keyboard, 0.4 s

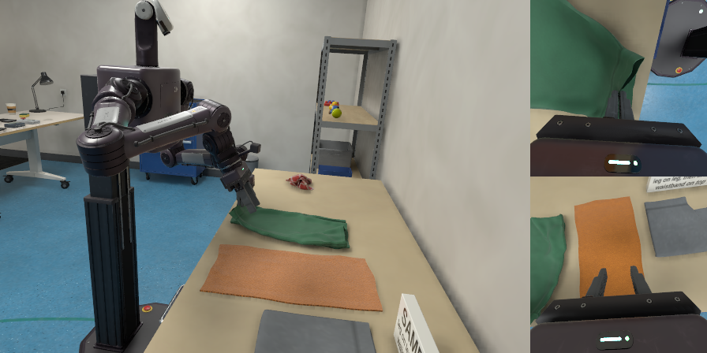R -10 383 959, 51 85 -8, -16 0 -99, 42. L -65 553 1395, 8 100 -2, -99 8 13, 3. Base. Camera 1417, 2 29 96, 100 -6 0

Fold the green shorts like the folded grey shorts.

L> d4 f8 l1 x3
